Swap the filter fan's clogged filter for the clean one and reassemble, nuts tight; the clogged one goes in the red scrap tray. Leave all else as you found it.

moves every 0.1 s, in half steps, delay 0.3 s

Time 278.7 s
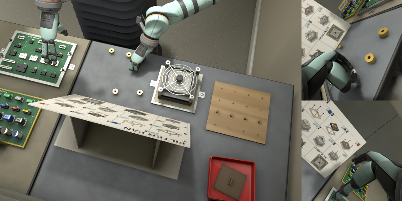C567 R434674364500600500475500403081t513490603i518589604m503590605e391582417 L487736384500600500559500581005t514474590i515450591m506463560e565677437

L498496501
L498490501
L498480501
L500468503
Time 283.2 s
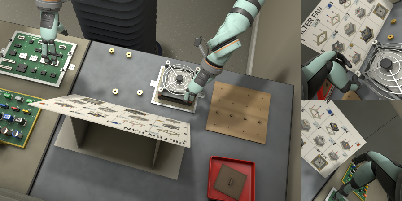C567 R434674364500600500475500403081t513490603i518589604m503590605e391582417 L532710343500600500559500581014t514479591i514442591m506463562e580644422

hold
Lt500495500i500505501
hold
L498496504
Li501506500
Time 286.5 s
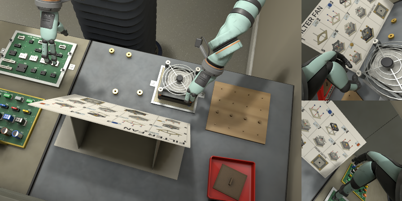C567 R434674364500600500475500403081t513490603i518589604m503590605e391582417 L533710343500600500559500581014t514479591i514442592m505463561e580644422

hold
hold
L498484501
L498472501
L498478504
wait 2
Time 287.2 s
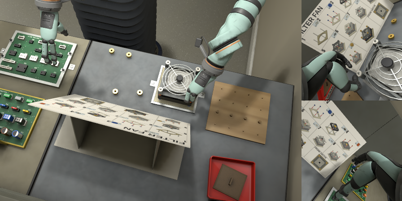C567 R434674364500600500475500403081t513490603i518589604m503590605e391582417 L533709343500600500559500581014t514479591i514442592m505464563e580643422

hold
Lt500500501i500499502
L498496501t500505507i500492508m500499510
Lt500516513i501481513m499488529
Lt501525512i503474510m499463540
Lt499526506i505478504m500451532
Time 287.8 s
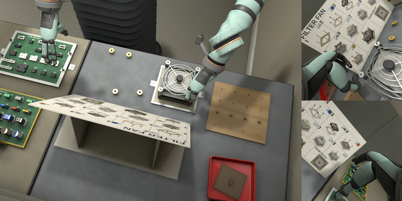C567 R434674364500600500475500403081t513490603i518589604m503590605e391582417 L533707343500600500559500581014t514479591i514442592m505464563e581642422

Lt498517500i505488499m501459514
Lm502476502
hold
hold
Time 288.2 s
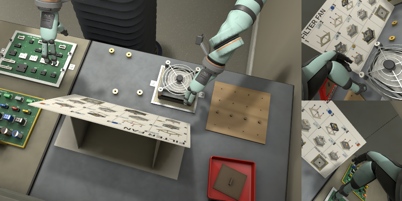C567 R434674364500600500475500403081t513490603i518589604m503590605e391582417 L533707343500600500559500581066t515503605i517415605m504434604e581642422

L476484509499494498500t500494501i501504500m500507500
L450474518500486500500t500488502i501509500m500512500
L423480526500478500500t500484501i500508499
L399490532500472500500t500487500m500511499
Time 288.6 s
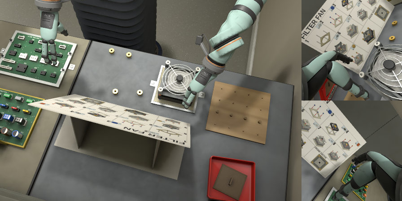C567 R434674364500600500475500403081t513490603i518589604m503590605e391582417 L533707343500600500559500581081t513510603i519415605m506411606e581642422

L392494533500470500500t500490500i500506499m500511500e462566477
L392496533498468501500t500489500i500511500m500512500
L394504532498466501500t500488500i500513500m500512500
L401518531500464500500t500496500i500511500m500505500
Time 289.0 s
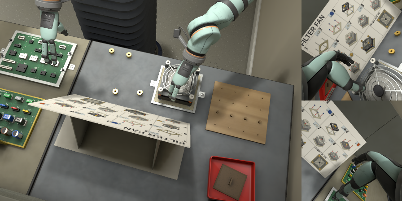C567 R434674364500600500475500403081t513490603i518589604m503590605e391582417 L517704348501600500546499589059t513495605i520424605m506423605e578645420

L428550524500464500500t500497500i500505500m500505500
L459580513500464500500t500501500i501500500m500501500
L484582509500472500500t500496499i500501499m500503499
L497564505500480500500t500498500i500502500m500502500
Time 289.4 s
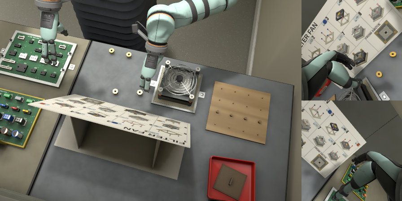C567 R434674364500600500475500403081t513490603i518589604m503590605e391582417 L494706354500600500522500598035t513484605i520437605m506437605e564663413

L503534503t500498500i500501500
Lt500497500i500502500m500502500
L500500503t500499500i500501500m500501500
hold
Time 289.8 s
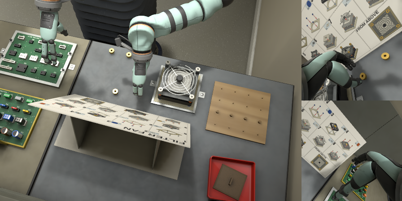C567 R434674364500600500475500403081t513490603i518589604m503590605e391582417 L489722355500600501500499600031t513482604i520439605m506439605e554675416

hold
hold
L500512503
L498530501498500501500
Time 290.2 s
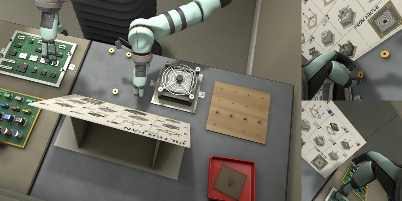C567 R434674364500600500475500403081t513490603i518589604m503590605e391582417 L489724355500600500499500600028t513481604i520441605m505441605e553676417

L498530501
L500522503
L500512503
hold
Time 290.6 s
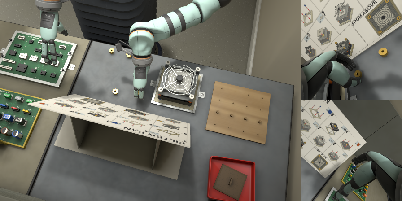C567 R434674364500600500475500403081t513490603i518589604m503590605e391582417 L489729355500600500499500600028t513481604i520441605m505440605e553677417

hold
Lt500498500i500502500m500503500
Lt500495500i500504500m500505500
Li500504500m500505500
Lt500495500i500505500m500505500
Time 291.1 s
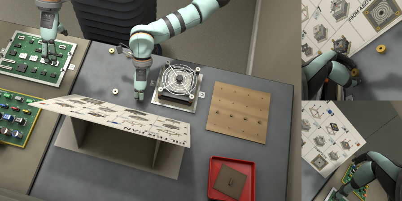C567 R434674364500600500475500403081t513490603i518589604m503590605e391582417 L489731356500600500500500600028t513481604i520441605m505441605e552678418

Lt500496500i500505500m500505500
Lt500496500i500505500m500505500
Lt500501500i500505500m500500499
Lt500497499i500501500m500502499
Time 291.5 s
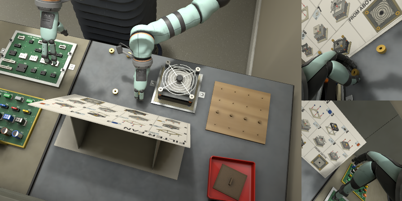C567 R434674364500600500475500403081t513490603i518589604m503590605e391582417 L489731355500600500499500600017t513476605i520446605m505446605e552678418

Lt500494498
Li499500499m500503499
Li499502499
hold
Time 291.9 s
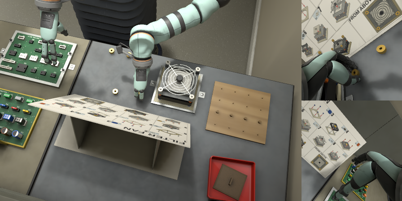C567 R434674364500600500475500403081t513490603i518589604m503590605e391582417 L489731355500600500499500600016t513476605i520448606m506448605e552678418

hold
L498466501500492500500e499494493
L498434501500482500500e495494491
L500408503500462500500e472514495
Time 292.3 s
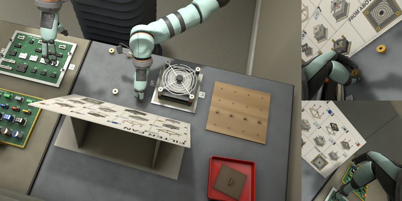C567 R434674364500600500475500403081t513490603i518589604m503590605e391582417 L489731355500600500499500600015t513475604i520448605m506448605e552678418

L506394510502440499500e439538505
L531408531500424497500e420562536
L558434553499416498500e401578575
L579468569499420498500e394580607
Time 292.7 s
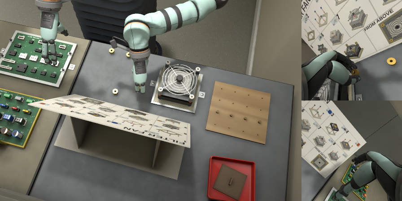C567 R434674364500600500475500403081t513490603i518589604m503590605e391581417 L489716356499600500478500598015t513475604i520448605m506448605e550678417

L587494576500428497500e406558613
L578504568502440496500
L558504550502456496500
L532504528502476496500
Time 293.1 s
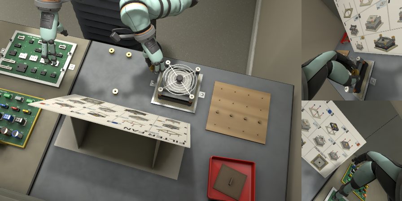C567 R433674364500600500475500403081t513490603i518589604m503590605e391582417 L503705367498600499428499569015t513475604i520448605m506448605e531693432

hold
L500498503500498497500
hold
L498498504
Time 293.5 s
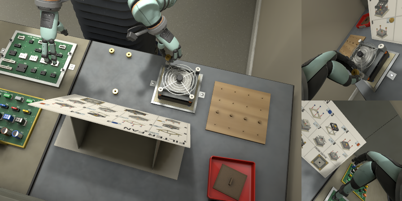C567 R434674364500600500475500403081t513490603i518589604m503590605e391582417 L513706376500600500412500547015t513475604i520448605m506448605e521698446

L498508504
L500516503
L500512500
L500506500
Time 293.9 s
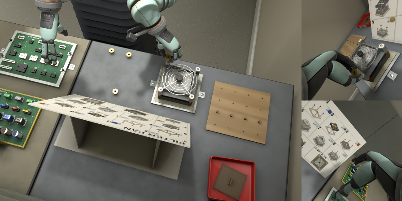C567 R434674364500600500475500403081t513490603i518589604m503590605e391582417 L513706376500600500412500547015t513475604i520448605m506448605e520698446

L500504503
hold
L500498503
L498498501
